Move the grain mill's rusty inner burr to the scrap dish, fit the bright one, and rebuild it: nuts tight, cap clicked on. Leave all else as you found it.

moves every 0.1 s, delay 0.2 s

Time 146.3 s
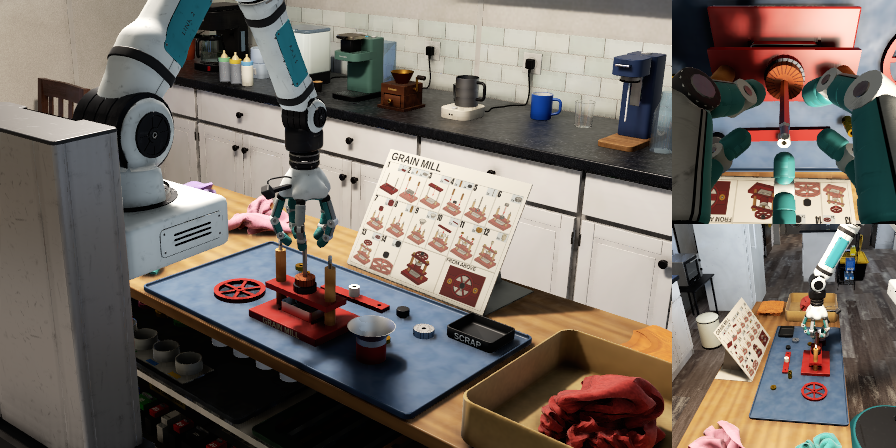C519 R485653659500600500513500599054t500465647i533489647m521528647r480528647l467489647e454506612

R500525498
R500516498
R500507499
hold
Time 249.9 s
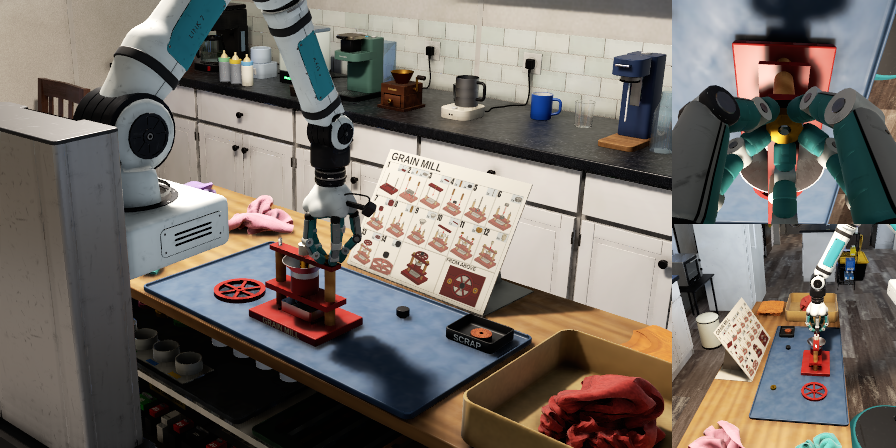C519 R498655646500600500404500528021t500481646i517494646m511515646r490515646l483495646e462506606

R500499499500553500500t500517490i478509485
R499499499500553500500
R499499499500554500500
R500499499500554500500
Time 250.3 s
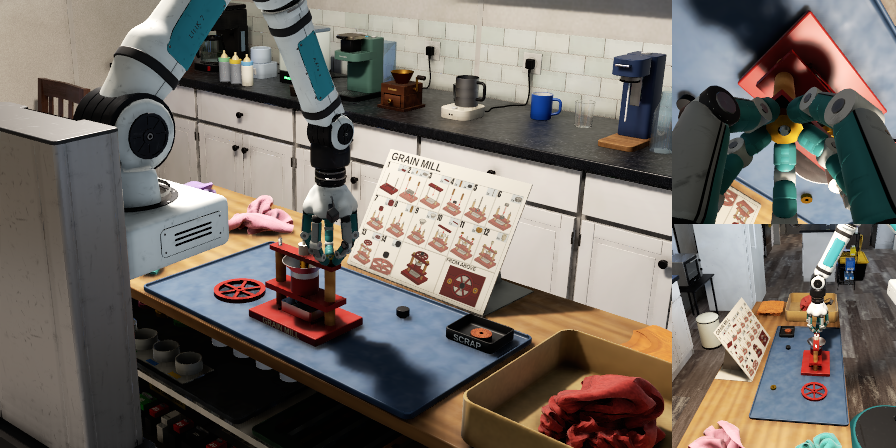C519 R498655646500600500453500588021t500481646i517494646m511515646r490515646l483495646e462506606

R500499499500554500500r512478485
R499499499500553500500
R499499499500553500500
R500499499500554500500
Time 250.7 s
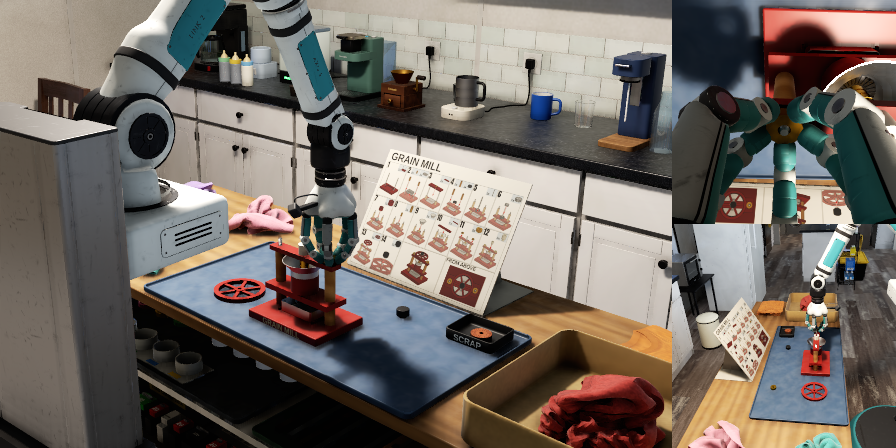C519 R498655646500600500520500598021t500481646i517494646m510515646r490515646l483495646e462506606

R500498499500554500500
R499498499500554500500
R499499499501554500500
R500499499501553500500
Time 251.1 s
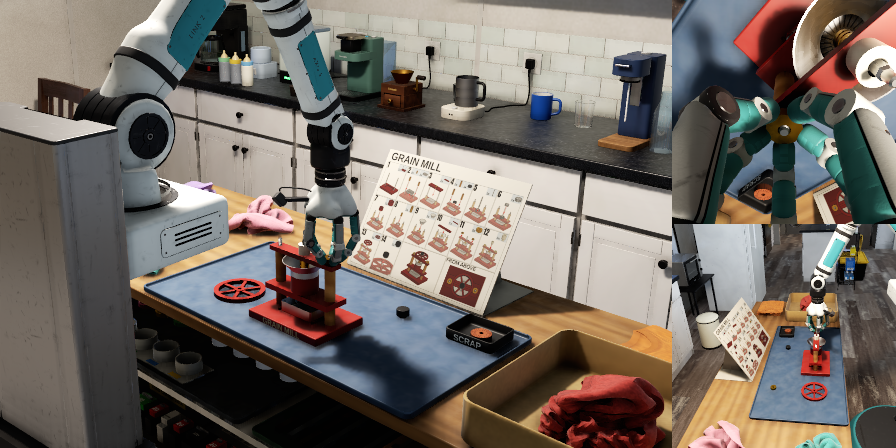C519 R498656646500600499589500546021t500481646i517494646m510515646r489515646l483494646e462506606

R500498499500553500500
R500498499500554500500
R500499499500554500500i479509486m487478483
R500499499500554500500
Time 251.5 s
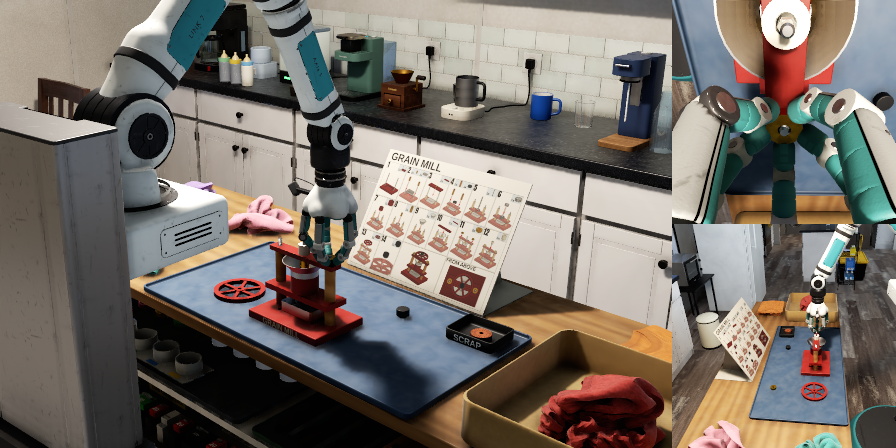C519 R498656646500600500595500469021t500481646i517494646m510515646r489515646l483494646e462506606

R500498499500554500500t500513493i485508491m490483489r507482489l518504489
R500498499500554500500i487510492m489486490r505482490l518502490
R500499499500554500500m487487490l518500490
R500499500500547499500t500515492i484514489m484485487r507479487l522500487
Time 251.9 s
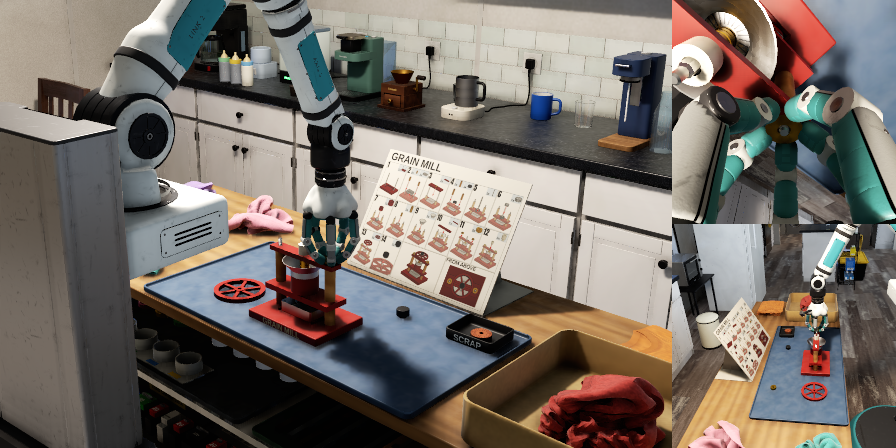C519 R498656646500600500544500410021t500481646i517491646m513512646r491516646l483497646e462506606

R500498499500527499500i483515488m483485486r509480487l523499487
R500498499500510500500t500514492i484515489m483485487r510482488l522498488
Rt500516491i482516487m481484485r512481487l524498486
Rt500517490i481517485m480483483r513480485l526497484
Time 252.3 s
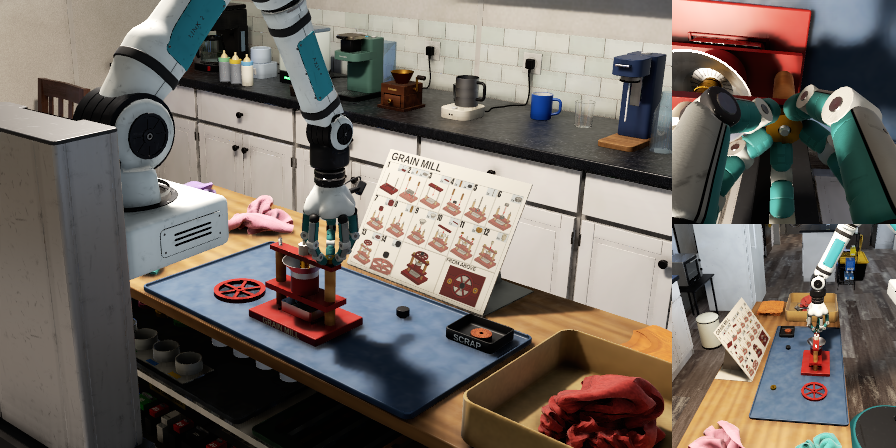C519 R498656646500600499493499400020t500482646i517491646m513513646r488513646l483497646e462506606

Rt500511494i486508491m487488490r509487491l517501491
Rt500503499i497503498m497497498r502497498l504500498
Rt500499500i501500500m501500500r500501500l499500500
hold
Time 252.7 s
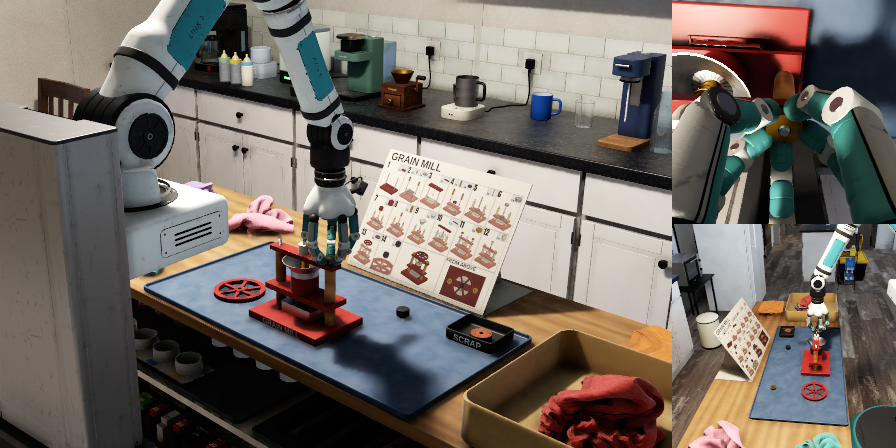C519 R498656646500600499492499400022t500481646i517490646m514513646r488514646l482498646e462506606

Rt500499500i501500500m500500499r500500499l500499500
Rm500501499r499500499l500499499
Rt500496499i503499499m501503499r498502499l497498499
Rt500493500i506500500m503507500r496506500l493495500
Rt500495500i506501500m502506501r497506501
Rm500505501r499504501l496497501
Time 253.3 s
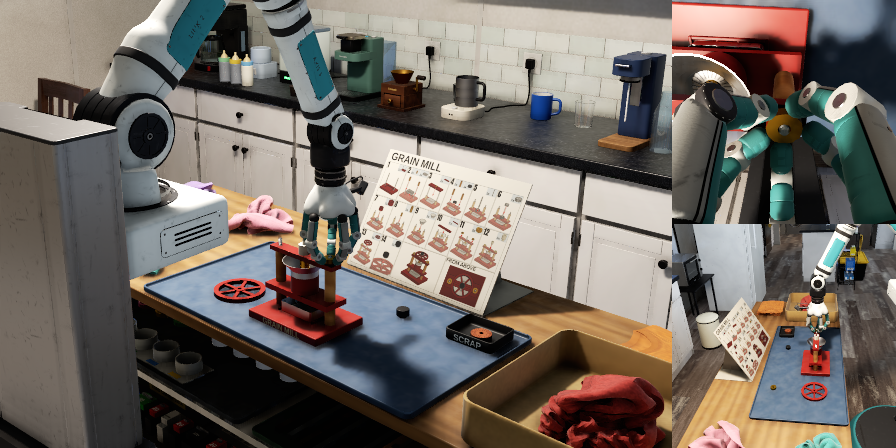C519 R498655646500600499492499400031t500476646i521490646m516517646r485517645l478495646e462506606

R500496499t500499500i502501500
R500485499501499500500l500499500
R498473501501495500500t500497500i503500500m501502500r499502500l498499500
R495462508500484500500
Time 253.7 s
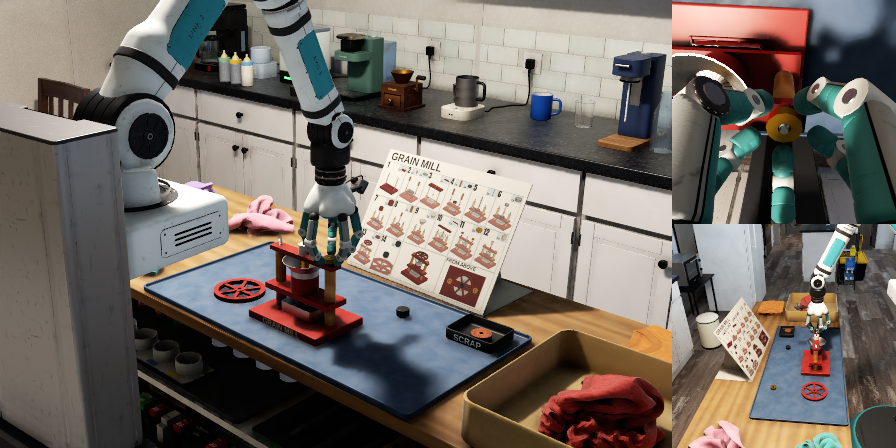C519 R498653646500600500492500400037t500473646i525491646m516521646r484521646l474492647e461505605

R491461518500473500500r499502500
R486471531500464500500
R481486541500459500500
R480498546500455500500
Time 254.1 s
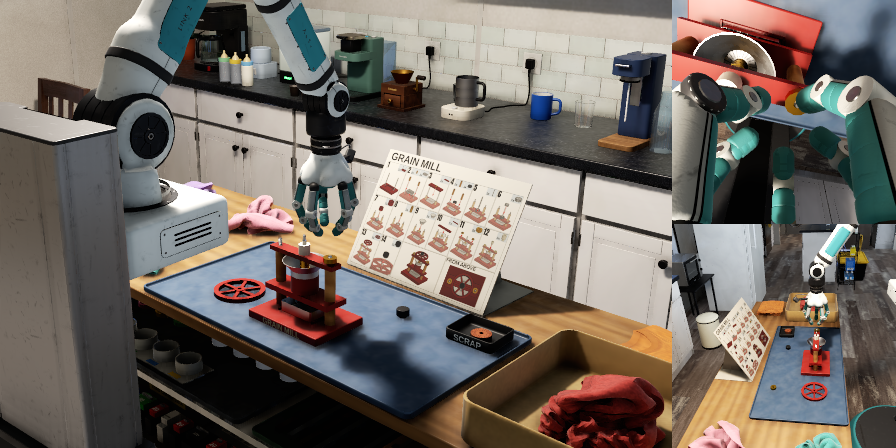C519 R495639652500600500520500402042t500471646i527491646m517523646r483523646l472492647e455499601

R480506545500452500500
R481510542500450501500
R481513539500450501500
R483517536501451500500
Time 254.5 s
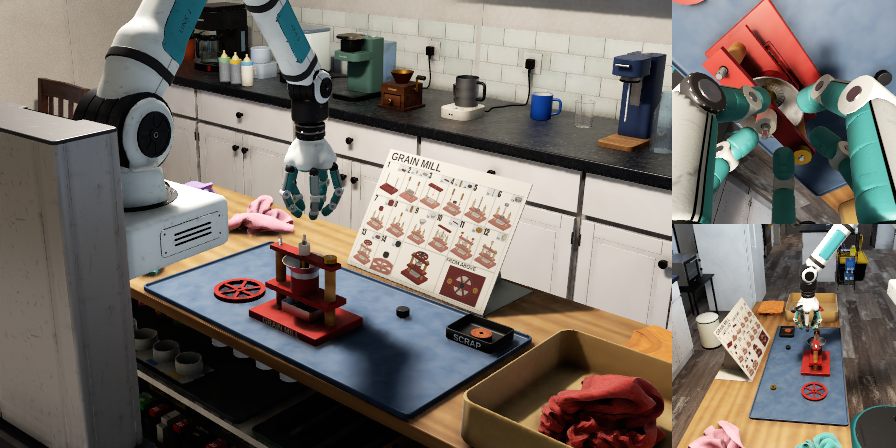C519 R486640674500600499583499445042t500471646i527491646m517523646r483523646l472491647e451505612

R484521534501451500500
R485525532501450500500
R486529530501450501500
R488535527501450501500
